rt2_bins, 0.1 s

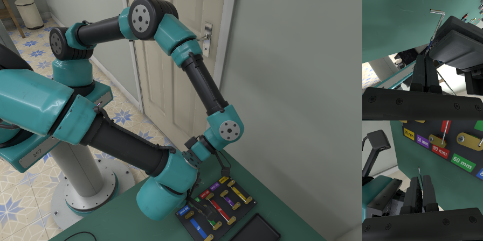R 707 -17 68, 11 71 -69, -1 -70 -72, 7. L 655 3 75, -46 -67 -58, 15 -71 69, 1. Camera 827 -322 657, -33 62 -71, 87 49 1

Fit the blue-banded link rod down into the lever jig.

0 128 129 127 128 128 128 232 128 128 128 128 128 128 255
